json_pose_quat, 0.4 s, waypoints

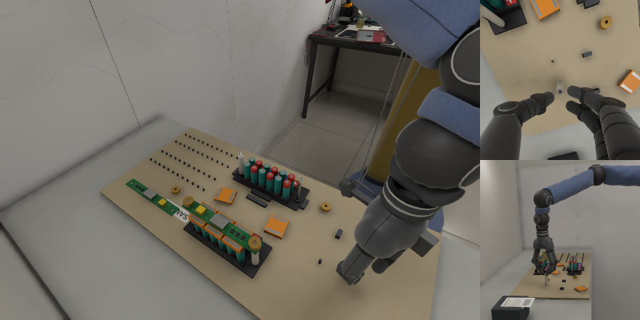R 889 -225 95, 0 0 -100, -87 50 0, 21, tips 0 -22 176, 15 22 178, -15 22 178. Base. Camera 1147 -312 529, -64 -37 -67, -46 88 -5
{"arm": {"position": [0.889, -0.225, 0.095], "rotation": [0.001, -0.502, 0.865, 0.002], "gripper": 0.021, "thumb": [0.000, -0.022, 0.176], "index": [0.015, 0.022, 0.178], "middle": [-0.015, 0.022, 0.178]}, "base": [0.000, 0.000, 0.000]}

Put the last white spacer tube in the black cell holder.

{"arm": {"position": [0.890, -0.227, 0.077], "rotation": [0.001, -0.504, 0.864, 0.001], "gripper": 0.022, "thumb": [0.000, -0.023, 0.177], "index": [0.015, 0.022, 0.179], "middle": [-0.015, 0.022, 0.179]}}
